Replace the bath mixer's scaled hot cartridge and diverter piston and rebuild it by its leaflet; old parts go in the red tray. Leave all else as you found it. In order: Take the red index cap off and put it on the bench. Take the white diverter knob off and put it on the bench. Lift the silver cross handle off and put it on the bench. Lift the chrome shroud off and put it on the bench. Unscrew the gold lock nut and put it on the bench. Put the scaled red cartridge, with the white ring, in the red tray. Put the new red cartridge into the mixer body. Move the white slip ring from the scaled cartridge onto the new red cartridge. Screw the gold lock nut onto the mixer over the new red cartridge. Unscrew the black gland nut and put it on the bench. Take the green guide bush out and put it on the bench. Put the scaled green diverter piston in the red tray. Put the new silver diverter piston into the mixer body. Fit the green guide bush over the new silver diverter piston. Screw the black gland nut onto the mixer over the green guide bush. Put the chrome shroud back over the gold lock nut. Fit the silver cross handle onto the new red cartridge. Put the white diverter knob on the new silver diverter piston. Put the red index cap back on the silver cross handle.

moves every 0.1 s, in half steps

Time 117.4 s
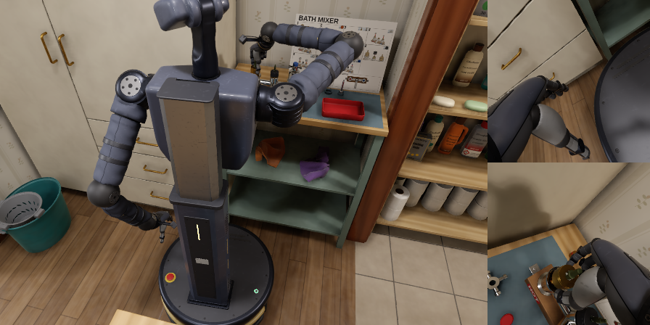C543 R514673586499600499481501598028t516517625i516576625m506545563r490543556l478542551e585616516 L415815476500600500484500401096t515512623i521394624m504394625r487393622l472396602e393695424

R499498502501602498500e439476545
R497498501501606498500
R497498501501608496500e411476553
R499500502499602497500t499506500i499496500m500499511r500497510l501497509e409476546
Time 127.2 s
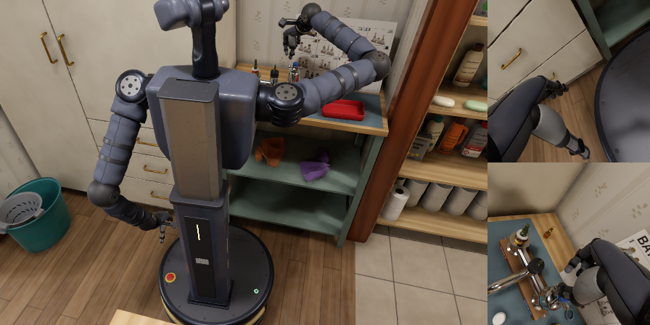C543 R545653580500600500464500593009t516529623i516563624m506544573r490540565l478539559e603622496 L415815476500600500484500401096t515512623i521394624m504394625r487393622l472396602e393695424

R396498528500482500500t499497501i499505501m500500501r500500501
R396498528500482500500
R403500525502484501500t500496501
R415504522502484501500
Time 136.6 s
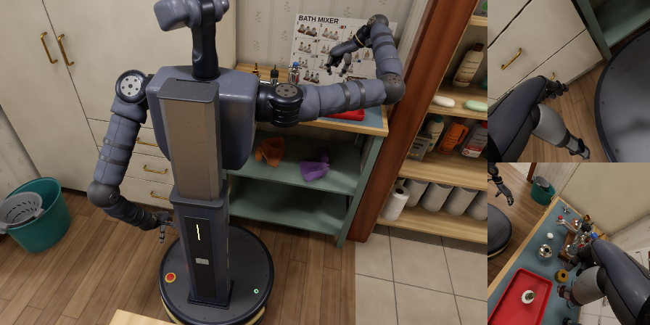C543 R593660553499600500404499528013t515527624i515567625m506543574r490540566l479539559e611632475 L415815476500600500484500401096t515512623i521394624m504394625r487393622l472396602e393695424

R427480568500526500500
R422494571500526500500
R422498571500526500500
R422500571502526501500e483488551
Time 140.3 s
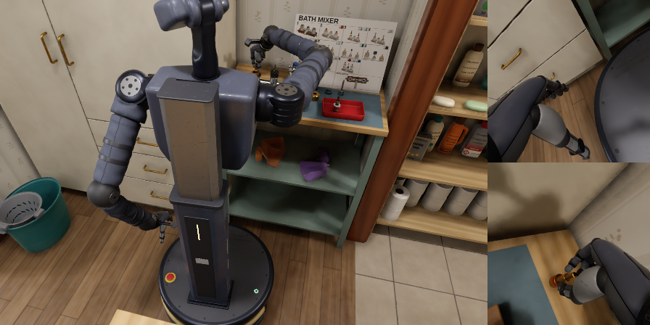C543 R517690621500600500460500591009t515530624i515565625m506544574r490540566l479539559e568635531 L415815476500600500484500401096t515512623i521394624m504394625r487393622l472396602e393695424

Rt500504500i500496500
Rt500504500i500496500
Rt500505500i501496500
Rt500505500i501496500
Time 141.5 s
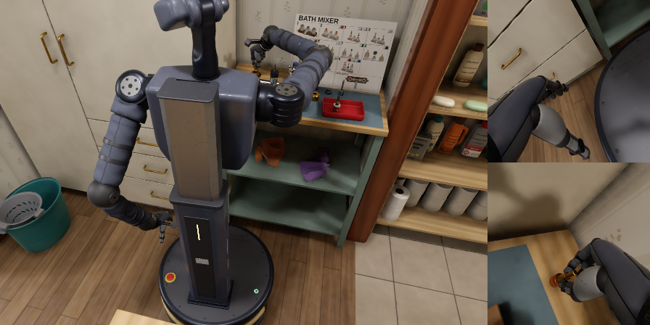C543 R517690621500600500460500591002t515535624i516560625m506544569r490540560l479540554e568635531 L415815476500600500484500401096t515512623i521394624m504394625r487393622l472396602e393695424

R500498500m500500497r500501498l500501498
R500488500
R499474497m500500497r500501498l500501499
R499452491e505468497
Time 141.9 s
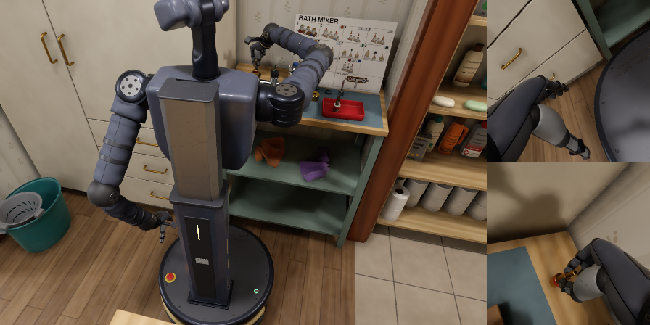C543 R517686621500600500459500591002t515535624i516560625m506544566r490541558l479541553e568634531 L415815476500600500484500401096t515512623i521394624m504394625r487393622l472396602e393695424

R498432480
R498424461500496500500t501507498r499501499
R498428442501492503500
R497440425501490503500
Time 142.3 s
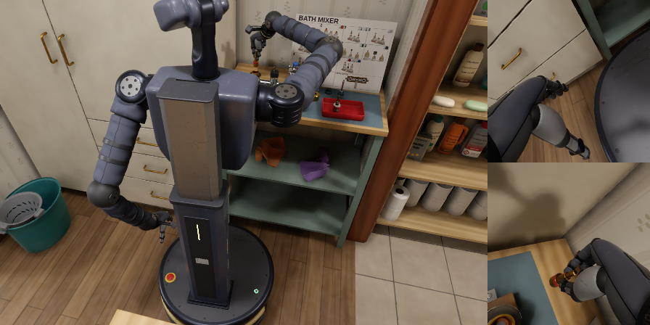C543 R516671612499600501456498590002t515535624i516560625m506544565r490542558l479541552e575626527 L415815476500600500484500401096t515512623i521394624m504394625r487393622l472396602e393695424

R494450416501490503500
R494454411501490503500e552472452
R493460413502490501500e545474454
R495470427502492501500e536484461
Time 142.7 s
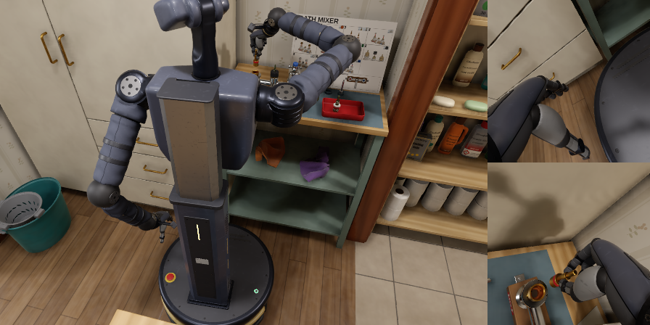C543 R515662593498600504450496587002t515535624i516560625m506544565r490542558l478541552e586620517 L415815476500600500484500401096t515512623i521394624m504394625r487393622l472396602e393695424

R496484444499494502500e527494471
R499500466499496502500
R499514483
R499514496
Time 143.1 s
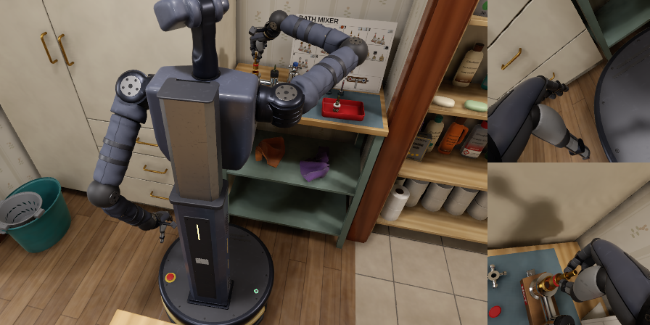C543 R515662587497600504448495585002t515535624i516560625m506544565r490542558l478541552e590620512 L415815476500600500484500401096t515512623i521394624m504394625r487393622l472396602e393695424

R498506499
hold
hold
R500506500
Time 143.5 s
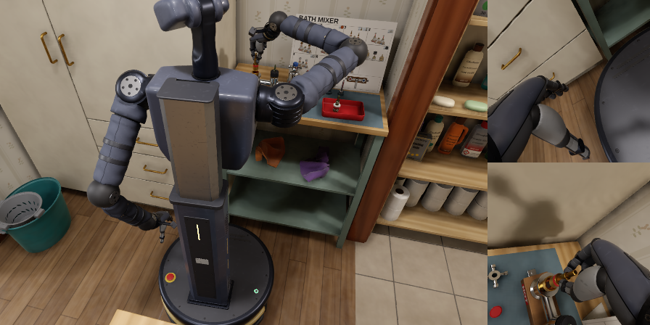C543 R515663587497600504448495585002t515535624i516560625m506544565r490542558l478541552e590620513 L415815476500600500484500401096t515512623i521394624m504394625r487393622l472396602e393695424

R500516500497500501500
R500524500
R500526500
R501524498
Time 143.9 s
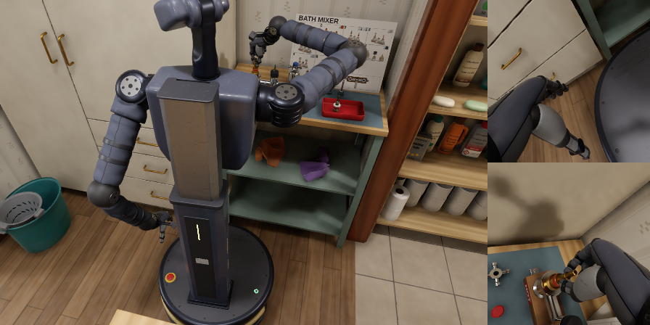C543 R515667587497600502448496585002t515535624i516560625m506544565r490542558l478541552e590622513 L415815476500600500484500401096t515512623i521394624m504394625r487393622l472396602e393695424

R501516498
R500508500
hold
hold
hold
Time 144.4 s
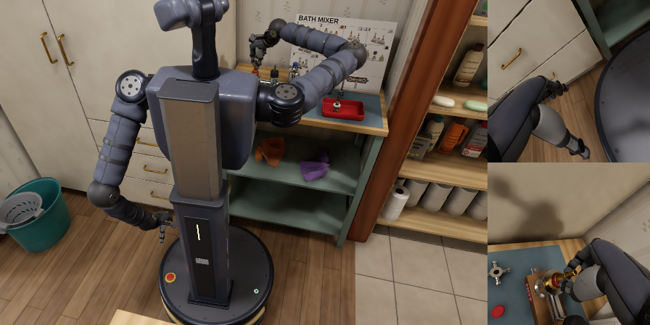C543 R515669587496600502448496585002t515535624i516560625m506544565r490542558l478541552e591624513 L415815476500600500484500401096t515512623i521394624m504394625r487393622l472396602e393695424

R500500500t501503499i501497499
Rt500501500i500499500
Rt500499500i500502500
Rt500497500i500503500
Rt500496500i500504500
Rt500494500i499505500m500500502r500500502l500500502
Rt500495500m500501504r500500503l500500503
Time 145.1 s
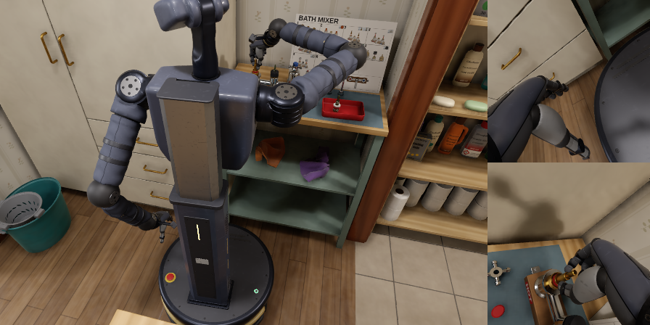C543 R515670587497600502448496585009t515530624i516565625m506544565r490542558l478541553e591624513 L415815476500600500484500401096t515512623i521394624m504394625r487393622l472396602e393695424

Rm500500504r500499504l500500503
Ri500501500m500500504r500500503
Rt500499500m500500502r500500502l501498503
R500494500m500500502r500500502l501498503
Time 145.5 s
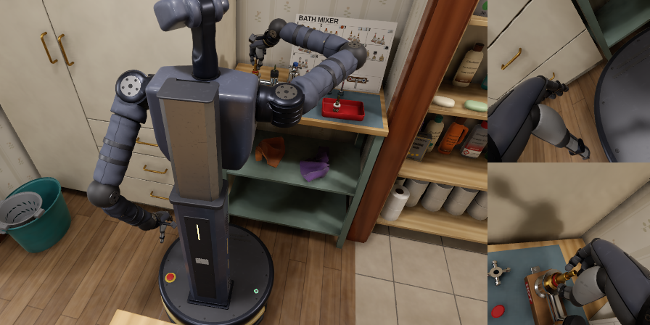C543 R515670587497600502448496585014t515527624i515567625m506544570r490542562l478540556e591624513 L415815476500600500484500401096t515512623i521394624m504394625r487393622l472396602e393695424

R500482500m500500502r500500502l501499503
R500460500m500500502r500500502
R499438497m500500502l500500501e494468498
R511436493500496500500t500492500i500507500m500500502r500499501
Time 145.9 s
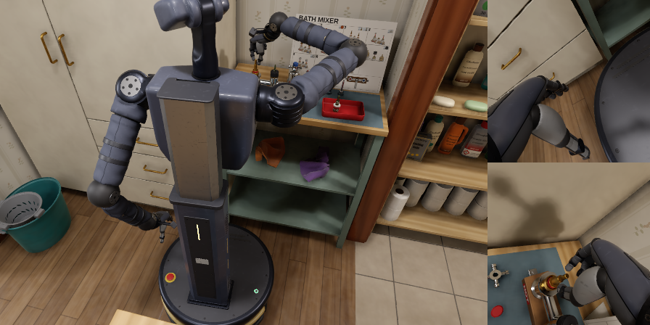C543 R515664587496600502448496585014t515527624i515567625m507544572r490541565l479539559e590620513 L415815476500600500484500401096t515512623i521394624m504394625r487393622l472396602e393695424

R528454486500492500500
R554478476498486499500r500499501
R580496463497478501500
R595506454497474501500
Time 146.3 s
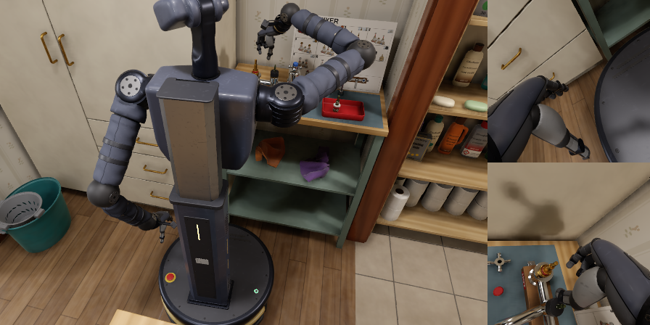C543 R525655582496600501439497580025t515519624i515574625m507544574r490540566l478539559e597621505 L415815476500600500484500401096t515512623i521394624m504394625r487393622l472396602e393695424

R599510451496472501500e546526431
R599510451496472501500e539524433
R598510453496472501500e530520441
R600510453496472501500
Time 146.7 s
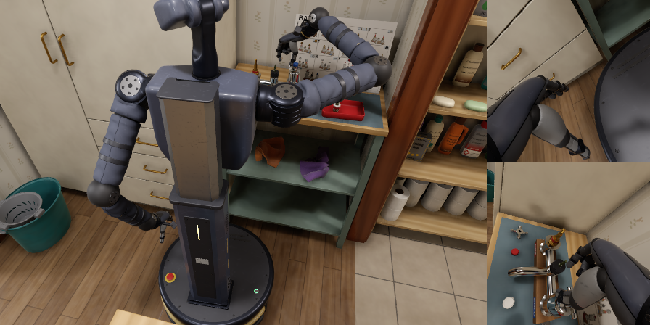C543 R544657573496600499426497568025t515519624i515574625m507544574r490540566l478539559e606626490 L415815476500600500484500401096t515512623i521394624m504394625r487393622l472396602e393695424

R600510453496472501500
R598510453496474501500
R598510453496474499500
R598508453496472499500
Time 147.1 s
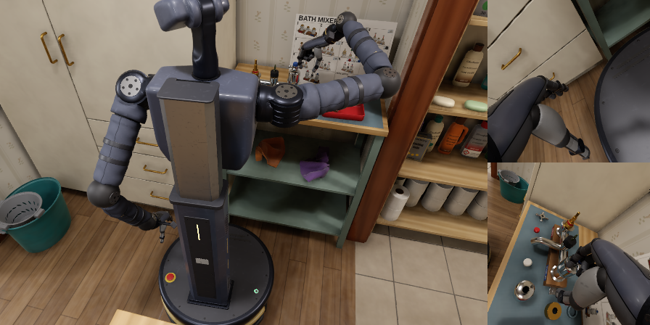C543 R569660561496600496413498549025t515519624i515574625m507544574r490540566l478539559e610630480 L415815476500600500484500401096t515512623i521394624m504394625r487393622l472396602e393695424

R598510453494472500500e506502477
R598514453494472500500e504500482
R597520454496470499500e503500492
R583538460496474499500
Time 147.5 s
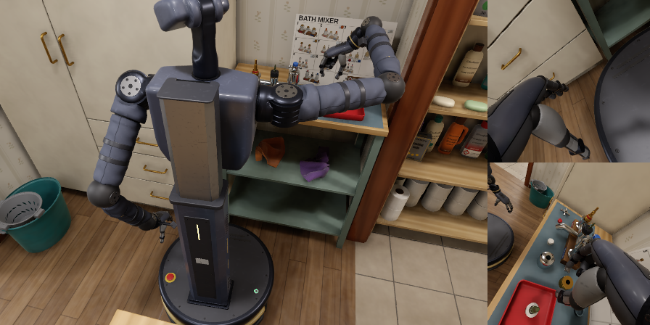C543 R590663551496600492405499530025t515519624i515574625m507544574r490540566l478539559e611631475 L415815476500600500484500401096t515512623i521394624m504394625r487393622l472396602e393695424

R560558472496484499500
R537564483496492499500
R517552493
R505532497
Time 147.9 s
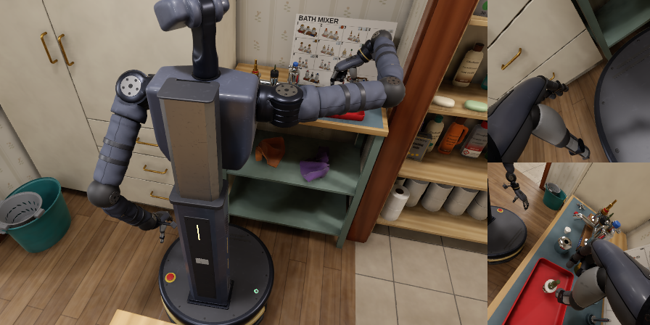C543 R599674547497599490402499522025t515519624i515574625m507544574r490540566l478539559e611634474 L415815476500600500484500401096t515512623i521394624m504394625r487393622l472396602e393695424

hold
R500502500
hold
hold
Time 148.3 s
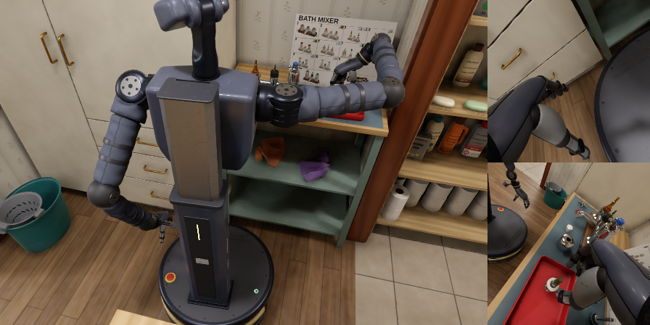C543 R599676547498599490402500522025t515519624i515574625m507544574r490540566l478539559e612635474 L415815476500600500484500401096t515512623i521394624m504394625r487393622l472396602e393695424

R499508502
R497520501
R500536500
R501548498
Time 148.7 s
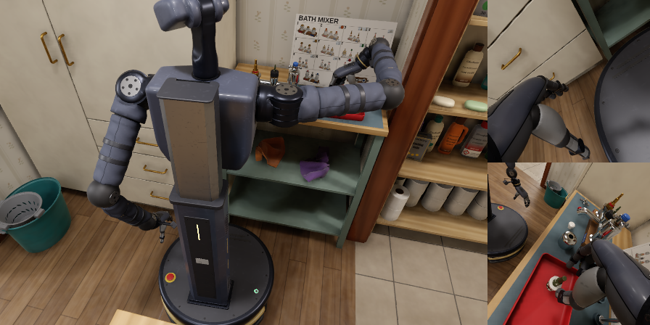C543 R599682547498599490402500522025t515519624i515574625m507544574r490540566l478539559e612636474 L415815476500600500484500401096t515512623i521394624m504394625r487393622l472396602e393695424

R500552500
R500550500
R500538500
R500524500
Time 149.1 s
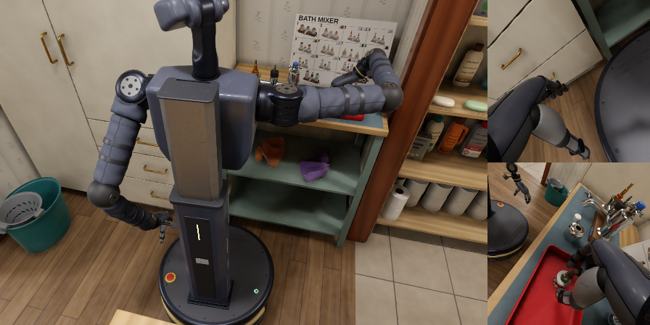C543 R599691547497599490403500522025t515519624i515574625m507544574r490540566l478539559e611638474 L415815476500600500484500401096t515512623i521394624m504394625r487393622l472396602e393695424

hold
R498502499
Rt500504500i500497500
R500500500t500505500i500496500
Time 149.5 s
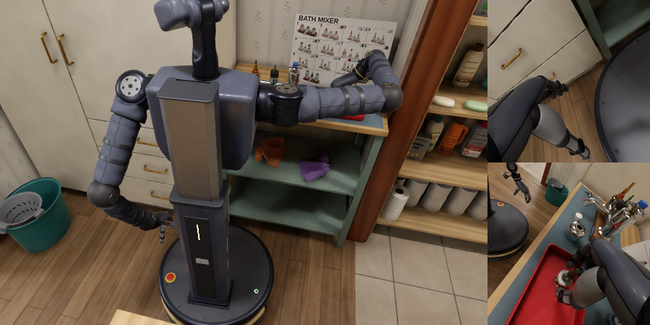C543 R599692547498599490402500522022t515521624i515573625m507544574r490540566l478539559e611639474 L415815476500600500484500401096t515512623i521394624m504394625r487393622l472396602e393695424

Rt500505500i500496500
Rt500504500i500496500
Rt500503500i500496500
Rt500503500i500496500
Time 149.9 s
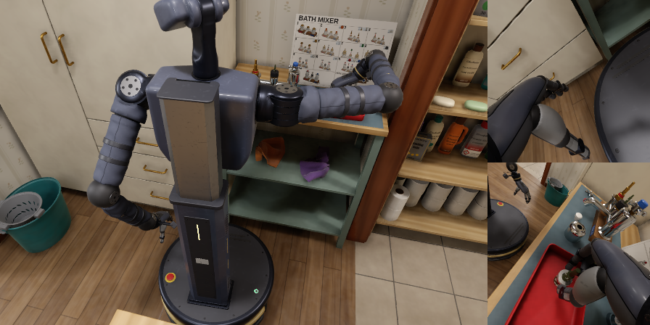C543 R599692547498599490403500522015t515525624i515568625m507544574r490540566l478539559e611639474 L415815476500600500484500401096t515512623i521394624m504394625r487393622l472396602e393695424

Rt500503500i500496500
Rt500501500i500499500
Rt500505499i500495499m500499499r500500498l501500499
Rm500500497r500500497l501500497
Rt500506499i500494499m500500497r500500497
Ri501494499m500500497r500500497l500500497
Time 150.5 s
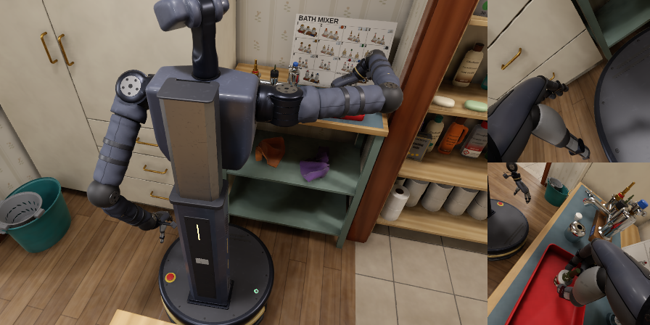C543 R599692547498599490402500522014t515526624i515567625m507544571r490540563l479539557e611639474 L415815476500600500484500401096t515512623i521394624m504394625r487393622l472396602e393695424

Rm500500497r500500497
Rm500500497l500501498
hold
R500498500m500500498r500501499l500501499
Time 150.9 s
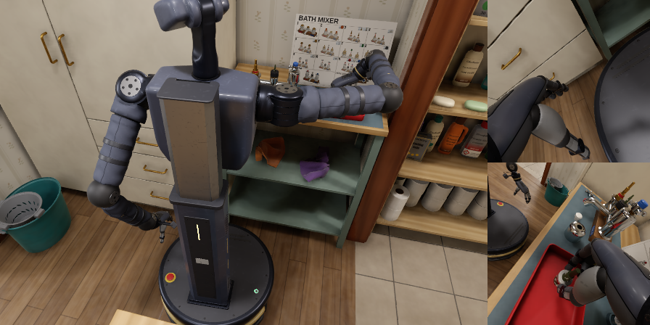C543 R599692547498599490402500522014t515526624i515566626m507544568r490540560l479540555e611639474 L415815476500600500484500401096t515512623i521394624m504394625r487393622l472396602e393695424

R500492500
R500480500
R500464500r500501499
R498448499
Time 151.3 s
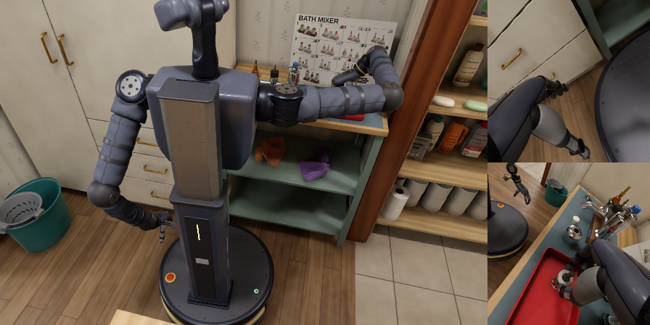C543 R599686547498599490403500522014t515526624i515566626m507544566r490541559l478540554e612638474 L415815476500600500484500401096t515512623i521394624m504394625r487393622l472396602e393695424

R497432501e502480501
R491424501e497476503
R466440506500508500500
R441462512500516500500
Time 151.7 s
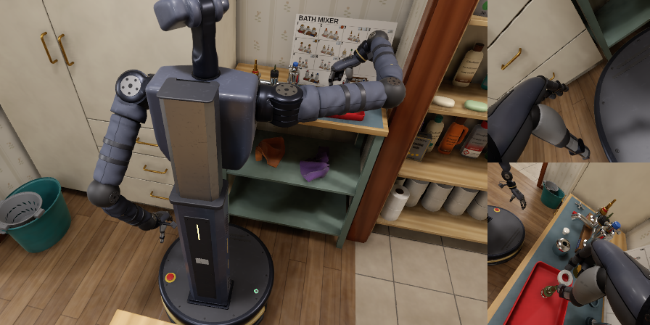C543 R594673548497600490403500526014t515526624i515566626m507544566r490541559l478540554e612634473 L415815476500600500484500401096t515512623i521394624m504394625r487393622l472396602e393695424

R420472518500522500500
R405476521500524500500
R399478523500526500500
R399478525499526502500
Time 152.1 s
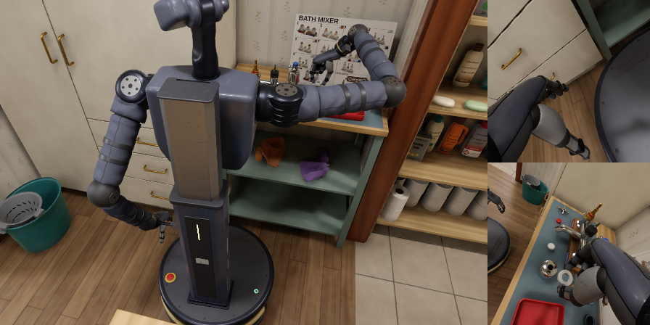C543 R577668552497599491409501541014t515526624i515566626m507544566r490541559l478540554e612633473 L415815476500600500484500401096t515512623i521394624m504394625r487393622l472396602e393695424

R401478530501526503500e494486523
R404478535502526501500
R405478540502526501500
R407480545501526503500
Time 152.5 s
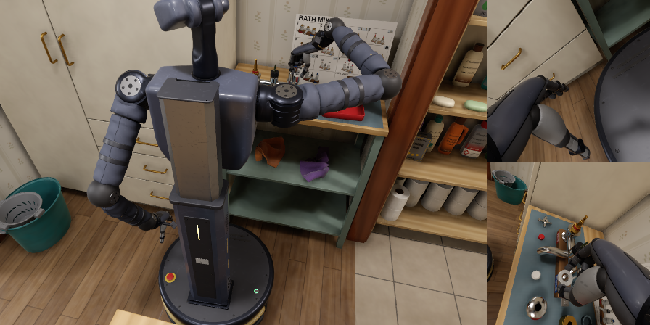C543 R553663560494600492420500559014t515526624i515566626m507544566r490541559l478540554e610631480 L415815476500600500484500401096t515512623i521394624m504394625r487393622l472396602e393695424

R411480551500524500500
R412480555500524500500e474472565
R415478558502524501500
R418478561502524501500
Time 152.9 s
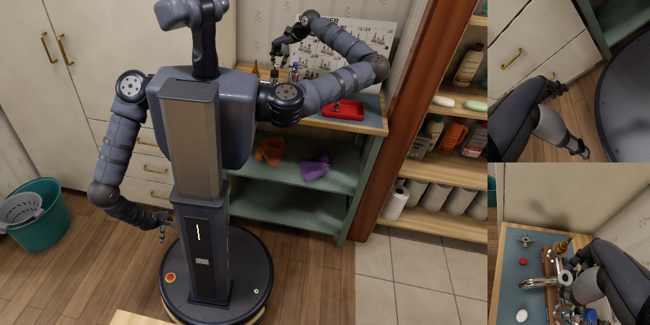C543 R536659570493599493430500571014t515526624i515566626m507544566r490541559l478540554e604625494 L415815476500600500484500401096t515512623i521394624m504394625r487393622l472396602e393695424

R420480564500524500500
R422482565500524500500
R430486557502522501500e451470559
R442494546502520501500
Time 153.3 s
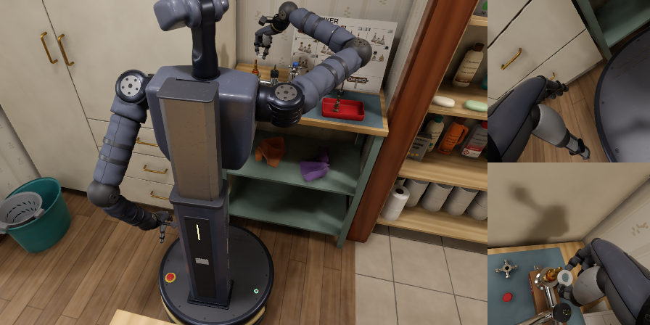C543 R518655584492599494444500583014t515526624i515566626m507544566r490541559l478540554e593620509 L415815476500600500484500401096t515512623i521394624m504394625r487393622l472396602e393695424

R463506528502512501500
R483518513
R497516503
hold
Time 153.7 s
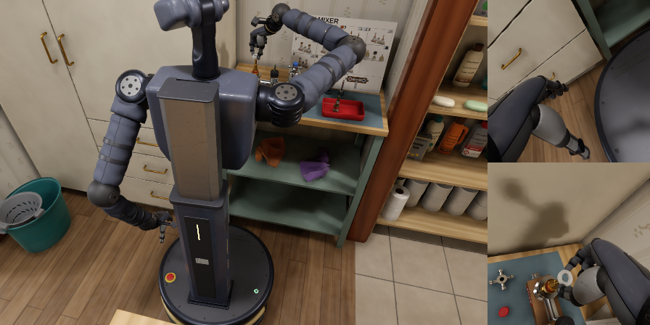C543 R514658587491599495447500585014t515526624i515566626m507544566r490541559l478540554e589619514 L415815476500600500484500401096t515512623i521394624m504394625r487393622l472396602e393695424

hold
hold
R500506500
R502514501502502501500
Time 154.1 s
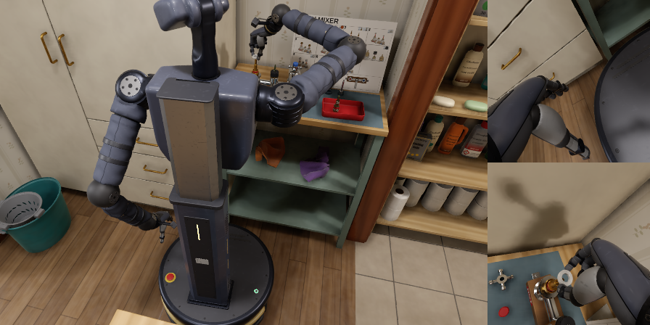C543 R514659587491599495447499585014t515526624i515566626m507544566r490541559l478540554e589619514 L415815476500600500484500401096t515512623i521394624m504394625r487393622l472396602e393695424

R502522501
R500526500
R500532500
R500538500
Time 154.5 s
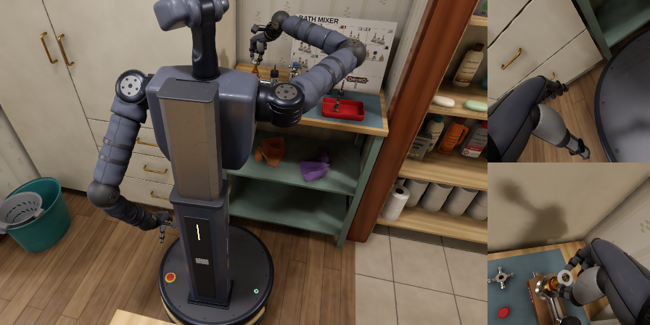C543 R514664587491599496448499585014t515526624i515566626m507544566r490541559l478540554e590622513 L415815476500600500484500401096t515512623i521394624m504394625r487393622l472396602e393695424

R500540500
R500538500
R500528500
R500518500
